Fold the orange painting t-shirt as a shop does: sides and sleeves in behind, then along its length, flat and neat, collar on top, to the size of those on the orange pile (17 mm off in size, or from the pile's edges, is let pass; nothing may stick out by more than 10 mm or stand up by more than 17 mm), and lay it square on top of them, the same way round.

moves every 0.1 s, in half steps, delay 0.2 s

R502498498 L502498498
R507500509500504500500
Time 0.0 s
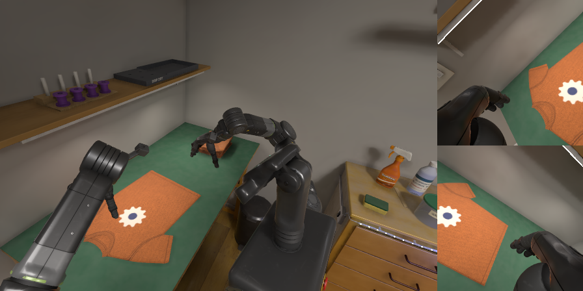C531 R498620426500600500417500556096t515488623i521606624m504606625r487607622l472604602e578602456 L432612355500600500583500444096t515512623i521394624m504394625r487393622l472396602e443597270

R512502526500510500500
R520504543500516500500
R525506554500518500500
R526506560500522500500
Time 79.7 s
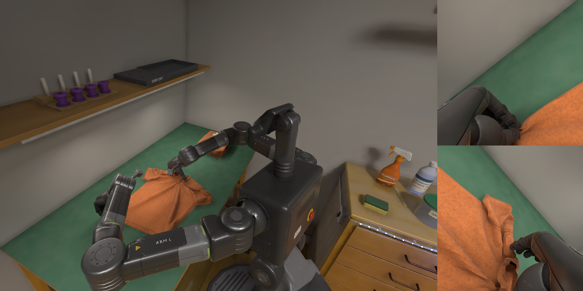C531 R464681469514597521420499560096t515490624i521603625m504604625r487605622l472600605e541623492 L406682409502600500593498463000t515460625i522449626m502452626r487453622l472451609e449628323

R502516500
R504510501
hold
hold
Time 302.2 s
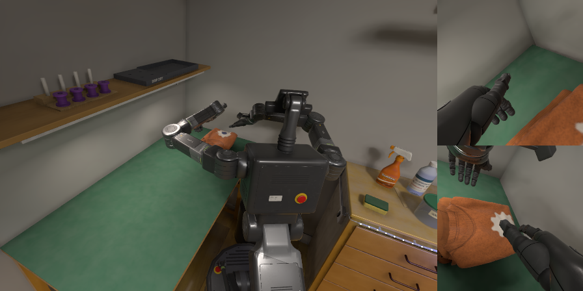C531 R546651538495600498461500592047t576574595i524630610m504641613r484639604l462618591e638612518 L492658558507599510580500440000t556396574i521422626m504422625r487421622l467421609e458628480

Rt459459504i499492504r502484507
Rt482481497r501491503l503495504
Rt491493498l502496503
Rt493497499 Lt503502502i500498500
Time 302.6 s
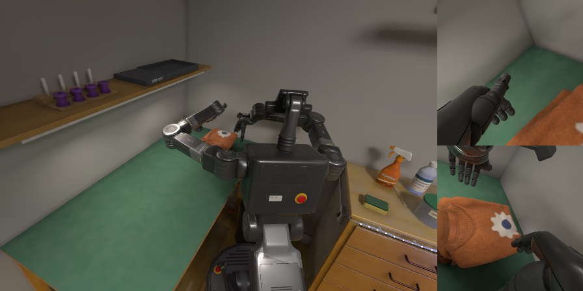C531 R546651538495600498461500592096t523492625i521607624m504607625r487611621l470607600e638612518 L492658558507599510580500440000t556396574i521422626m504422625r487421622l467421609e458628480

Lt518519512i500492501m500496501r500498500
Rt498500500 Lt521548530i500482501m500487501r500491501l500496500
Lt500575543i500480499m500478500r500482501l502490499
Lt457589538i500482497m500477499r500480500l503483497
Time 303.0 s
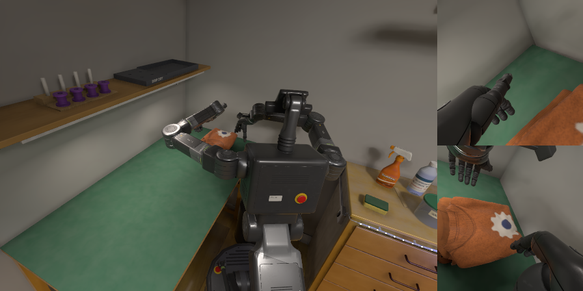C531 R546651538495600498461500592096t515487623i521604625m504607625r488607622l472605602e638612518 L492658558507599510580500440000t567406581i521417626m504419626r487420622l467421609e458628480

Lt442570521i500489498r500485499l504482495
Lt459538505r500489498l504488495
Lt483518497l502493496
Lt491507498l501496498
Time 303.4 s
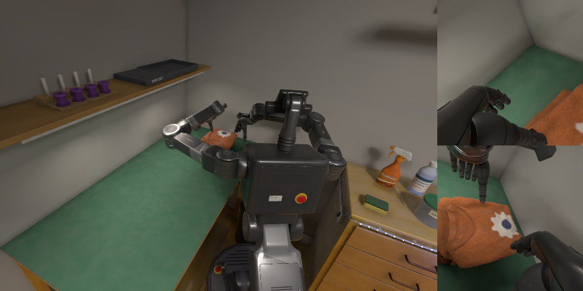C531 R546651538495600498461500592096t515488623i521604625m504607625r488607622l472605602e638612518 L492658558507599510580500440084t537494626i521396624m504396626r487400623l470403606e458628480

Rt500503501i500497501m500497500r500497500l500498501 Lt494498500i499506501m500503500r500503500l500499500
R501498504498504502500t500508502i500492501m500491500r500491500l500494503 L502496500500504500500t496490501i499512501m500508500r500510500l501505503
R502500512496508501500t500512501i500489500m500488500r500488500l500492504 L501494504500508500500t499489501i500514501m500512500r500513500l501508504
R501500518494512503500t500512500m500488500r500489500 L501492506500512500500t500489500i500512500m500512500r500513500l501509504
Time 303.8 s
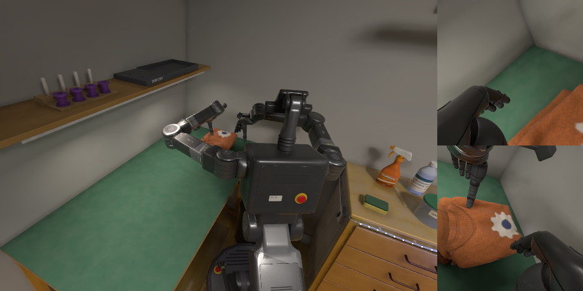C531 R546651538495600498461500592096t515488623i521603625m504606625r488606622l472604602e638612518 L492658558507599510580500440096t516510624i521396625m504395625r487394621l472396602e458628480

R501500520493514505500t500510499i501496498m500488500r500488500l500496502 L499492506500514500500t500490500i500511500m500512500r500513500l500509504
R503500523493514505500t500511500i501494499m500488500r500488500l500493503 L499492508500514500500t500491500i500511500m500512500r500513500l500507503
R503502523491514505500t500513500i500488500m500488500r500488500l501489503 L501492508498514500500t500489500i500511500m500512500r500512500l500510502
R502502527491516507500t500513500i500487500m500488500r500488500l501485502 L503492510498516500500t500491500i500511500m500512500r500511500l500512501
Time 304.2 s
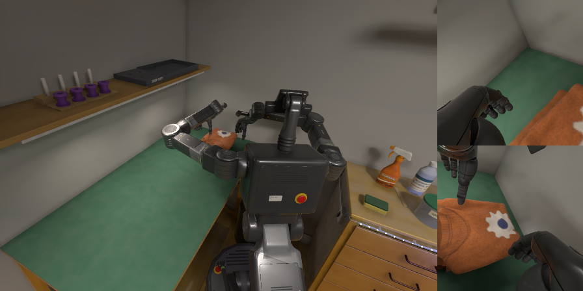C531 R546651541493600494468503595073t515503624i521592625m504591625r488591622l472596606e637613518 L492658559508599509575500434069t515495625i521413626m504409625r487411621l473407608e457627479

R502502529491518507500t500509500i500489500m500495500r500495500l500487500 L503492510500518500500t500491500i500505500m500510500r500505500l500510500
R502502531491518507500t500502500i500495500m500495500r500495500l500496500 L501492510500518500500t500493500i500504500m500505500r500504500l500508499
R502502531491520507500t500502500i500497500r500498500l500497500 L501492510500518500500t500497500m500503500l500503499
R502502531489520507500t500505499i500497499 L503492510498520500500l500502500
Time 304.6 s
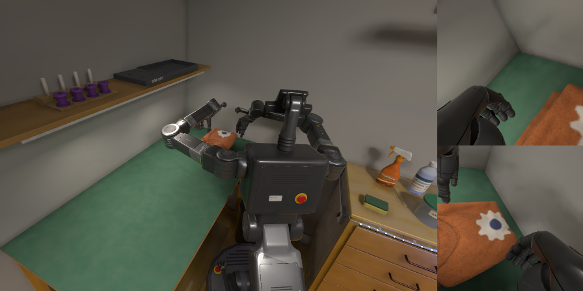C531 R546652548487598488480509598044t515518624i521576625m504577625r488577622l473578609e636615518 L492656562509599507566499425042t515483625i521426626m504426625r487425621l473422610e457627478

R502502531489520507500t500501500i500499500l500498500 L504492513498520498500t500495499i500503500m500503500
R503502533489520509500t500504500i500497500m500498500 L504492515500522498500t500498500i501500500m500501500
R503502533491520509500t500499501i500500501m501500500 L506492513500522500500i500499500
R501502533491520507500t500499500 L506492513500522500500m500499500
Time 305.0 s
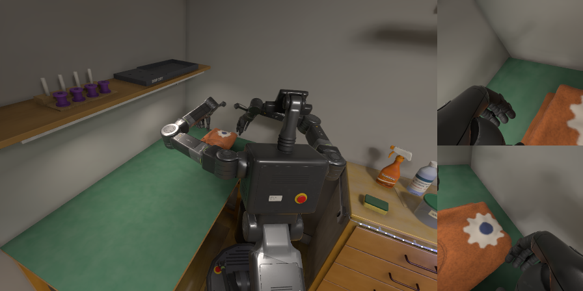C531 R546653554480597483493516598039t515520624i521574625m504574625r488575622l473577609e633616518 L492655565511599504555497417035t515478624i521429626m504428625r487427621l473425609e457627478

R501502533489520507500m500501500 L508492513498522500500e503492505
R501502533489520507500 L506494515498522498500
R504502531491520507500 L508494515498524498500
R502502529491520507500 L510496516500524498500
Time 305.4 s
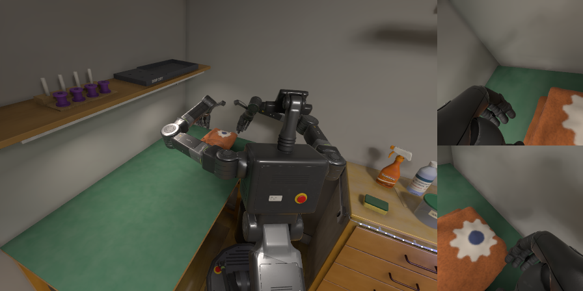C531 R546654561473594479506524597039t515520624i521574626m504574625r488575622l473577609e630617518 L493655568512599501541496409036t515479625i521428626m504428625r487427621l473425609e457626479

R502502529491518507500 L510496514500524500500
R502502527491518507500 L512498514498524502500
R503502525491516507500 L514496514498524502500
R503502523493516505500 L514496516498524502500
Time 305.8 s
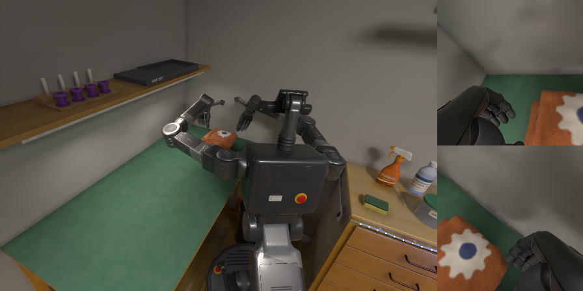C531 R545654568466591476518531593040t515519624i521574626m504574625r488575622l473577609e627618518 L494654571513599498525495403036t515479625i521428626m504428625r487427621l473425609e459626481

R503502521493514505500 L514496516498524502500
R504500517494512503500 L514498516498524502500
R504500515495510503500 L516498516498524502500
R501498508498506502500 L516498516496522501500
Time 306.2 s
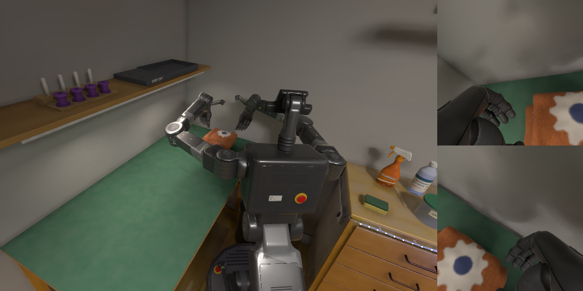C531 R545655572460588475525536590040t515519624i521574626m504574625r488575622l473577609e624618518 L497654574511599494510493401036t515479625i521428626m504428625r487427621l473425609e461626483

L516496516496522501500
L516496516498522502500
L518498517498524502500
L518498517498522502500
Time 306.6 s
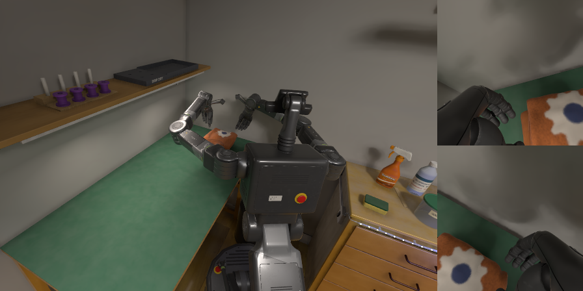C531 R545655574458587475529539587040t515519624i521574626m504574625r488575622l473577609e622618518 L500654578509599489492490401036t515479625i521428626m504428625r487427621l473425609e467626489

L516498516498522502500
L516496516498520502500
L516498516498520502500
L516498516498520502500
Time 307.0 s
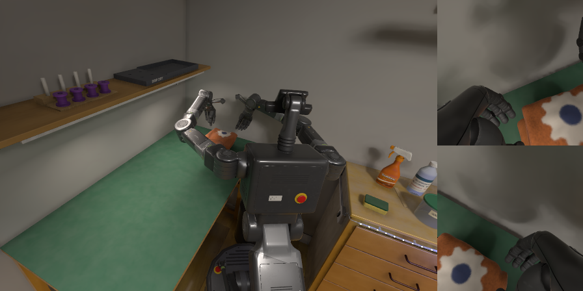C531 R545655574458587475529539587040t515519624i521574626m504574625r488575622l473577609e622618518 L502655582506599486476488404036t515479625i521428626m504428625r487427621l473425609e473625494

L516498514498520502500
L516498514498518502500
L516498512500518502500
L519498511499516504500
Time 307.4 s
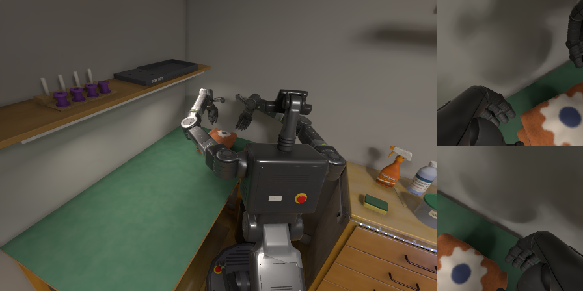C531 R545655574458587475529539587040t515519624i521574626m504574625r488575622l473577609e622618518 L505655585503599484463486408036t515479625i521428626m504428625r487427621l473425609e481623498

L523500507497514506500
L528502504497514506500
L528502500497512506500
L528502500497510506500
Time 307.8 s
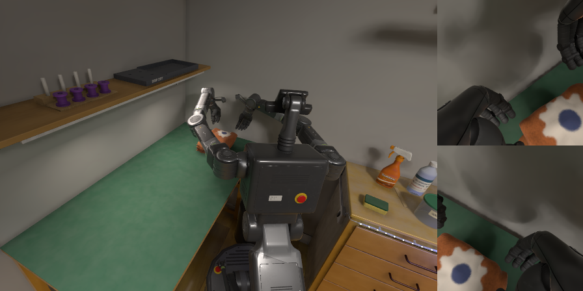C531 R545655574458587475529539587040t515519624i521574626m504574625r488575622l473577609e622618518 L509655588498598482453483413036t515479625i521428626m504428625r487427621l473425609e489621502

L524502499497510504500
L519502497
hold
L503498496
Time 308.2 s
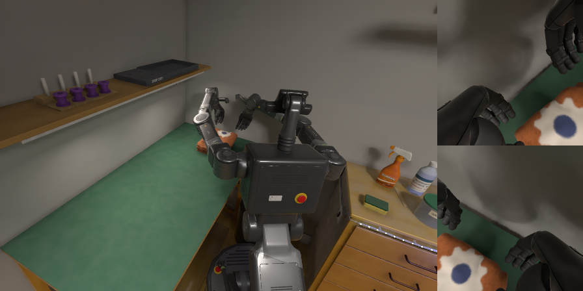C531 R545655574458587475529539587040t515519624i521574626m504574625r488575622l473577609e622618518 L514656588494598480447480418036t515479625i521428626m504428625r487427621l473425609e494620504

hold
hold
hold
R502502500t500502500i500498500m500499500r500498500l500498500 L503502496t500499500i500501500m500501500r500501500l500501500
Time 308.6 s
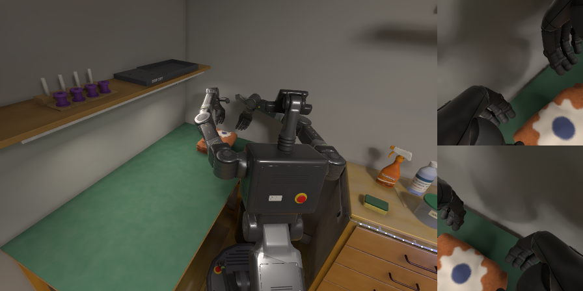C531 R545655574458587475529539587040t515519624i521574626m504574625r488575622l473577609e622618518 L514656588494598480447480418036t515479625i521428626m504428625r487427621l473425609e494620504

R500508502t500507499i500495499m500498499 L502506498
R497512504t500502500i500498500m500499500r500498500 L502512500500498500500
R497512504i500501500m500499500 L504512501
R498514502i500502500 L504514499500498498500
R496516501 L504514499500498498500
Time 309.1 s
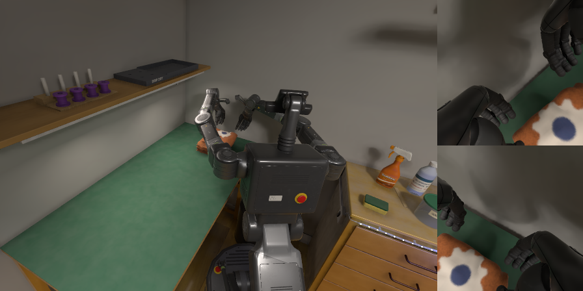C531 R545657575458587475529539587033t515524624i521570625m504573625r488573622l472575609e621619518 L514658589494598480447480417035t515478625i521428626m504429625r487428621l473426609e495620504

R498518502 L502518498498496498500
R498520502 L502518498
R500520500 L502518498
R500520498 L503516496500498500500
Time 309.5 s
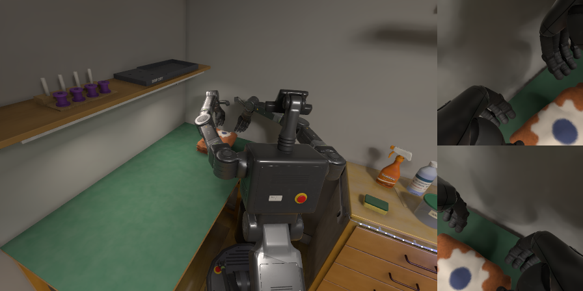C531 R544661576458587475529539587036t515522624i521572625m504573625r488573622l472575609e620621518 L515662589496598479449480416034t515478625i521428626m504429625r487428621l472426609e495623504

R502518498 L503516496
R502518498 L501516496
R503516496 L501516494
R501516496 L501514494
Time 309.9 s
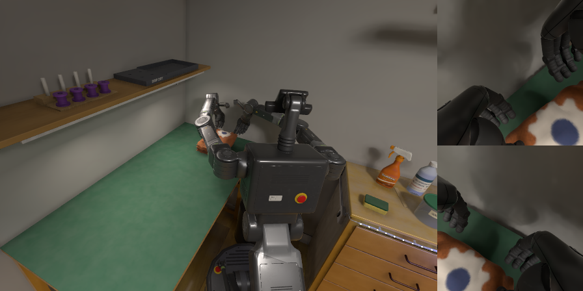C531 R543666576458587475529539587036t515522624i521572625m504573625r488573622l472575609e620624518 L515666589496598479450480416034t515478625i521428626m504429625r487428621l472426609e495625504

R501512496 L501512494
R501510496 L503508494
L503504496
hold
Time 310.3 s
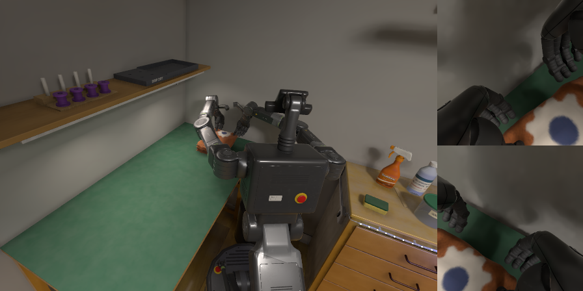C531 R543669576458587475529539587036t515522624i521572625m504573625r488573622l472575609e620625518 L514669589496598479450480416034t515478625i521428626m504429625r487428621l472426609e493627504

R502498498 L503500496t500501499
hold
hold
hold
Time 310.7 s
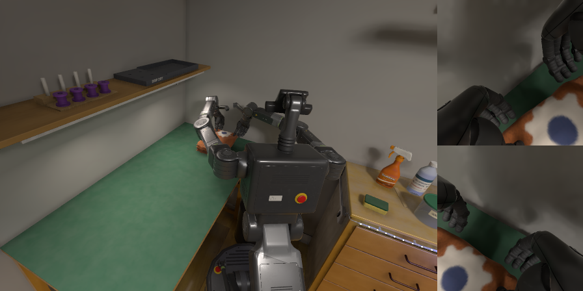C531 R543670576458587475529539587036t515522624i521572625m504573625r488573622l472575609e620626518 L515670589496598479450480416034t515478624i521428626m504429625r487428621l472426609e493627504

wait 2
R501498496t500503500i500497500m500497500r500496500l500497500 L501500496t500498501i500504500m500504500r500503500l500502500e500494500
R501498494t500504500i500495500m500495500r500495500l500495500 L501500494t500497501i500506500m500505500r500505500l500504500
R501498494t500504500m500495500r500495500l500495500 L499500492t500496501i500506500m500505500l500504500
R501498494t500504500i500495500m500495500r500495500l500495500 L499500492t500495500i500506500m500505500r500505500l500505500
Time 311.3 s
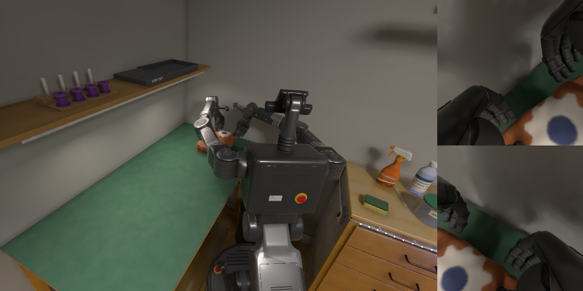C531 R543670576458587475529539587033t515523624i521571625m504571625r488571622l472574609e620626518 L515670589496598479450480416032t515477624i521431626m504431625r487429621l472427609e493626503

R499498494t500504500i500495500m500495500r500495500l500495500 L499500492t500495500i500506500m500505500r500505500l500505500
R499496494i500495500m500495500r500495500l500495500 L499502492t500495500i500506500m500505500r500505500l500505500
R501496494t500504500i500495500m500495500r500495500l500495500 L499500492t501494500i500507500m500505500r500505500l500506500
R501496494t500504500i500495500m500495500r500495500l500495500 L499500492t501494500i500507500m500505500r500505500l500506500
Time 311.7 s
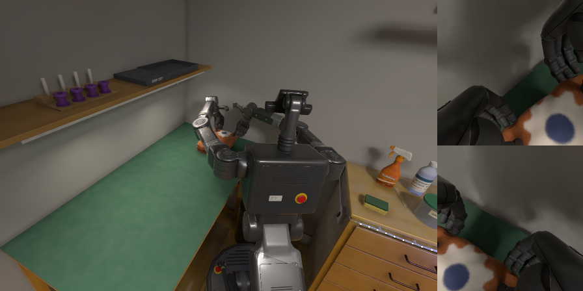C531 R543670575458587475529539587022t515528624i521564625m504564625r488564622l472567609e620626518 L514669588496598479450480416021t514473625i521438626m504437625r487436621l472433609e491627503

R501496494t500504500i500495500m500495500r500494500l500495500 Lt501494500i500508500m500506500r500505500l500506500
R499496494t499504500i500495500m500495500r500494500l500494500 L499502494t501493500i500508499m500506500r500505500l500506500
Rt499505500i500495500m500495500r500494500l500494500 L499502492t500492500i500509498m500506500r500505500l500506500
R501496496t500505500i500494500m500495500r500494500l501494500 Lt500496499i500508498m500507499r500505500l501506500
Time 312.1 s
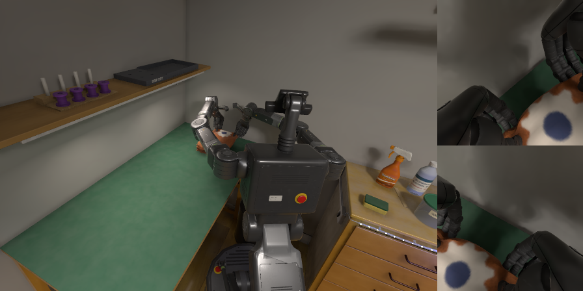C531 R542669574458587475529539587012t515531624i521559626m504559625r488558622l472561609e621626518 L514669587496598479450480416010t515469625i521444627m504443626r487442621l472440610e490627502

R501496496t500506500i500494500m500494500r500494500l501494500 L501502494m500507499r500505500l501506500
Rt500507499i500493499m500494499r500494500l500494500 Lt501495499i500504499r500506500l500506500
Rt500509499i500492498m500493499l500495500 L501500496t502477493i499510496m501505496r500506500
R501496496t501512497i499492497m500496498 Lt504463485i498518492m501509494
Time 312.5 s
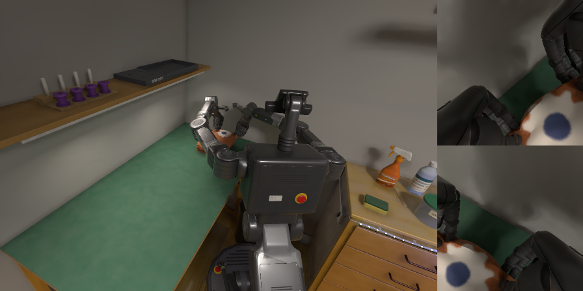C531 R542669574458587475529539587006t515533625i521555627m504553626r488550622l472553610e621625518 L514669587496598479450480416006t514469626i521449626m503447627r487448622l472448610e489627502

Rt503528490i498484494m501492496 Lt506454476i497523488m501513492
Rt505542479i497476489m501487493
R502498498t506545475i497473487m501486492 Li498524488m503513493
hold
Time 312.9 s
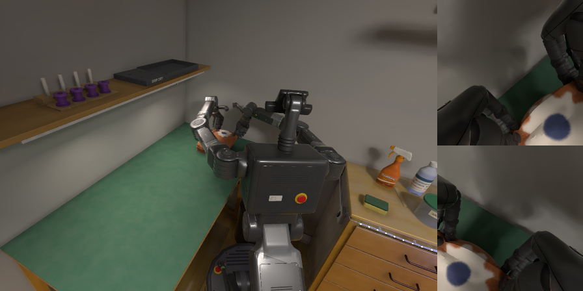C531 R542669574458587475529539587003t515535626i522553626m504552627r488547622l472549610e621625518 L514669587496598479450480416001t514464625i521449626m501447626r487453622l472451610e489627502

hold
Rm497485492 Lt506457476i497525487m502515492
hold
hold
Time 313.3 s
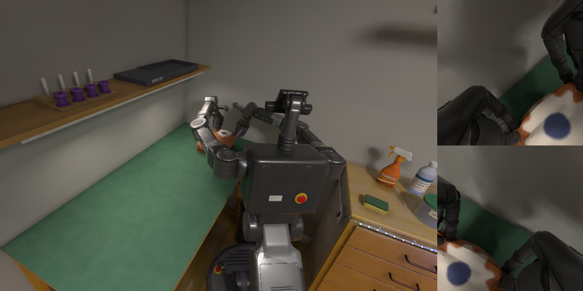C531 R542669574458587475529539587002t516535625i521552626m509553627r488547622l472549610e621625518 L514669587496598479450480416001t515463625i522449626m504446627r487453622l472451610e489627502

R502496498t506545476i497474487m501484492 L501498496
R500494498 L501496496
R500490498 L501494496
R500488498 L501490496i497526487
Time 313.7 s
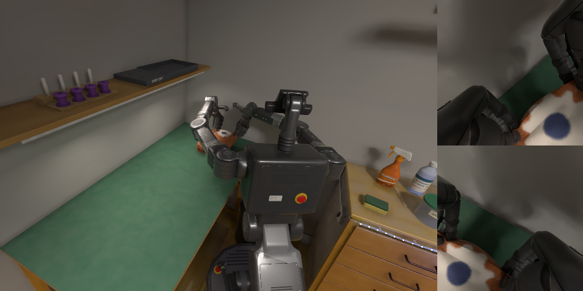C531 R542669574458587475529539587002t514535625i521552626m504553627r488547622l472549610e621625518 L514669587496598479450480416001t514463625i521448626m502446627r487453622l472451610e489627502

R502486498 L500488498
R502488498 L500488498
R502488498 L500488498
L501490496
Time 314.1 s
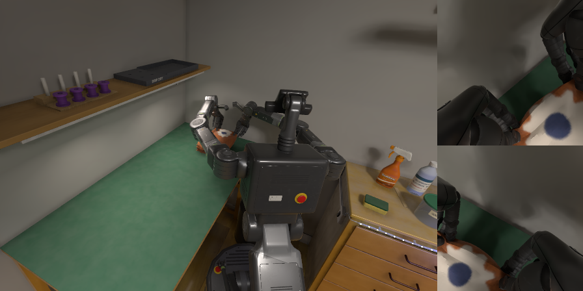C531 R542667574458587475529539587002t515535625i522552626m506553627r488547622l472549610e621624518 L513667587496598479450480416000t514463625i521448626m502446627r487453622l472451610e489626502

R503494496 L503492496
hold
R502496498
hold
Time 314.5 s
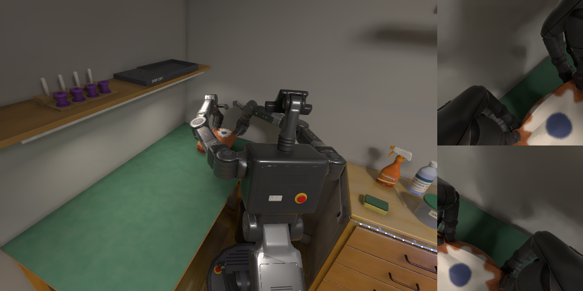C531 R542666574458587475529539587002t515535625i522552626m506553627r488547622l472549610e621624518 L513666587496598479450480416000t514463625i521449626m502447627r487453622l472451610e489626502

hold
R502496498 L503494496
R502492498 L503492496
R503488496 L500488498
R501488496 L498486498
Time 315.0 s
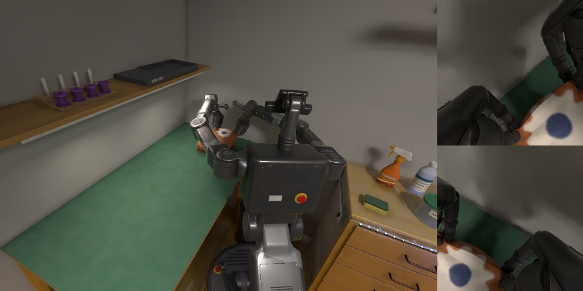C531 R542665574458587475529539587002t515535625i522552626m506553627r488547622l472549610e621623518 L513665587496598479450480416000t514463625i521449626m502447627r487453622l472451610e489625502

R500488498 L501488496
R500488498 L501490496
R500490498500498502500 L497492495500498500500
R498492498500496502500 L495492495500496500500
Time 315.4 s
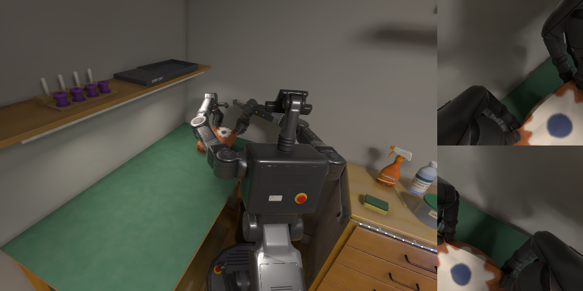C531 R542664574458587475529539587002t515535625i522552626m506553627r488547622l472549610e620622518 L513664587496598479450480416000t514463625i521449626m502447627r487453622l472451610e489625502

R496494499 L493494495
R492494499500498500500 L490494497500498500500
R492494499500498500500 L488494496500498500500
R492496499500496500500 L490494497500496500500
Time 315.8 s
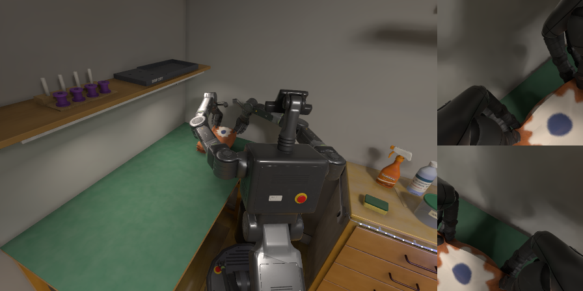C531 R541662574458587474527539588002t515535625i522552626m506553627r488547622l472549610e619622518 L511663586497598479451480415000t514463625i521449626m502447627r487453622l472451610e488624502

R492496499 L492496497
R494498499502498500500 L492496497
R498498500
hold
